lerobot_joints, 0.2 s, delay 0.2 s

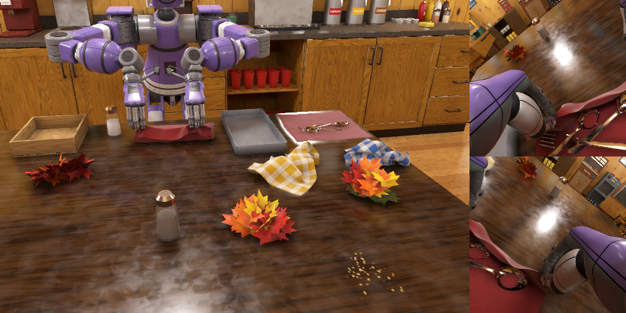R joints 120 42 -94 108 46 -71 75, 594 -114 818, 5 0 -100, 100 0 5, 0, tips 15 44 122, 22 56 125, 4 54 124, -13 52 122. L joints 120 32 -93 102 45 -74 78, 604 58 815, 6 0 -100, -100 0 -6, 0, tips 16 -44 122, 21 -58 125, 4 -57 125, -12 -54 122. Torso joints 293. Base. Camera 1770 -12 1258, -88 16 -44, 18 98 0
{"right_j1.pos": 120.0, "right_j2.pos": 42.0, "right_j3.pos": -93.6, "right_j4.pos": 108.1, "right_j5.pos": 46.0, "right_j6.pos": -70.8, "right_j7.pos": 75.0, "right_grip.pos": 0, "right_thumb_x.pos": 14.6, "right_thumb_y.pos": 44.1, "right_thumb_z.pos": 121.8, "right_index_x.pos": 21.5, "right_index_y.pos": 55.5, "right_index_z.pos": 124.5, "right_middle_x.pos": 3.7, "right_middle_y.pos": 54.4, "right_middle_z.pos": 123.9, "right_ring_x.pos": -12.7, "right_ring_y.pos": 52.0, "right_ring_z.pos": 121.9, "left_j1.pos": 119.6, "left_j2.pos": 32.0, "left_j3.pos": -93.4, "left_j4.pos": 102.4, "left_j5.pos": 44.9, "left_j6.pos": -73.9, "left_j7.pos": 78.3, "left_grip.pos": 0, "left_thumb_x.pos": 16.4, "left_thumb_y.pos": -43.5, "left_thumb_z.pos": 121.9, "left_index_x.pos": 21.3, "left_index_y.pos": -57.7, "left_index_z.pos": 124.5, "left_middle_x.pos": 4.1, "left_middle_y.pos": -57.1, "left_middle_z.pos": 124.6, "left_ring_x.pos": -12.4, "left_ring_y.pos": -53.9, "left_ring_z.pos": 121.9, "t1.pos": 293.3, "forward.pos": 0.0, "left.pos": 0.0, "turn_left.pos": 0.0}

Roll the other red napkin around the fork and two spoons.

{"right_j1.pos": 120.0, "right_j2.pos": 43.7, "right_j3.pos": -95.6, "right_j4.pos": 112.8, "right_j5.pos": 44.0, "right_j6.pos": -71.7, "right_j7.pos": 78.6, "right_grip.pos": 0, "right_thumb_x.pos": 16.8, "right_thumb_y.pos": 57.9, "right_thumb_z.pos": 115.8, "right_index_x.pos": 20.6, "right_index_y.pos": 46.3, "right_index_z.pos": 121.2, "right_middle_x.pos": 4.3, "right_middle_y.pos": 51.7, "right_middle_z.pos": 122.3, "right_ring_x.pos": -12.7, "right_ring_y.pos": 52.8, "right_ring_z.pos": 121.9, "left_j1.pos": 118.5, "left_j2.pos": 33.4, "left_j3.pos": -93.8, "left_j4.pos": 107.1, "left_j5.pos": 43.0, "left_j6.pos": -75.9, "left_j7.pos": 81.2, "left_grip.pos": 0, "left_thumb_x.pos": 17.2, "left_thumb_y.pos": -57.0, "left_thumb_z.pos": 115.9, "left_index_x.pos": 20.4, "left_index_y.pos": -48.2, "left_index_z.pos": 121.0, "left_middle_x.pos": 4.3, "left_middle_y.pos": -52.1, "left_middle_z.pos": 122.5, "left_ring_x.pos": -12.4, "left_ring_y.pos": -53.8, "left_ring_z.pos": 121.9, "t1.pos": 291.9, "forward.pos": 0.1, "left.pos": 0.1, "turn_left.pos": 0.0}
